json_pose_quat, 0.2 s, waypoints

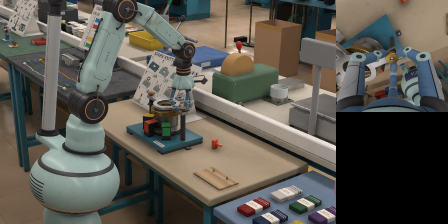R 410 -21 179, 1 0 -100, -89 -46 0, 29, tips 0 -22 144, 20 7 144, -17 15 144. Base. Camera -891 -1615 937, 57 74 -35, 79 -61 0
{"arm": {"position": [0.410, -0.021, 0.179], "rotation": [0.001, -0.856, 0.517, -0.003], "gripper": 0.029, "thumb": [0.000, -0.022, 0.144], "index": [0.020, 0.007, 0.144], "middle": [-0.017, 0.015, 0.144]}, "base": [0.000, 0.000, 0.000]}

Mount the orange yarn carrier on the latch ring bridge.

{"arm": {"position": [0.410, -0.021, 0.189], "thumb": [0.000, -0.023, 0.144]}}
